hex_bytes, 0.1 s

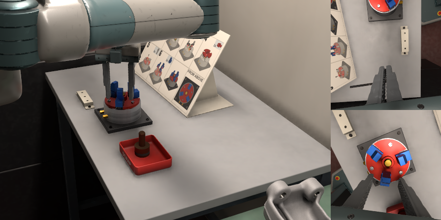R -132 626 1246, 0 100 0, 100 0 -10, 60. L -215 510 1498, 0 100 -1, -88 0 -48, 4. Base. Camera 735, 1 48 88, 100 -1 0

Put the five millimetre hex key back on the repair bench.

77683C779800800800583800800800800800800FFF800800800
